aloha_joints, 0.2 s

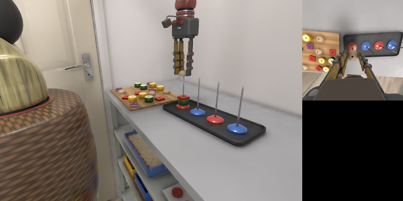R joints 16 12 26 97 0 45 -1, 556 -148 165, 1 0 -100, -25 -97 0, 39. Torso joints 265. Camera -20 -510 279, 69 65 -33, 68 -74 -3
[0.278, 0.205, 0.458, 1.687, 0.003, 0.782, -0.022, 0.29, 0.265]

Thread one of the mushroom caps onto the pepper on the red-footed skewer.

[0.277, 0.232, 0.480, 1.685, 0.003, 0.735, -0.022, 0.29, 0.265]
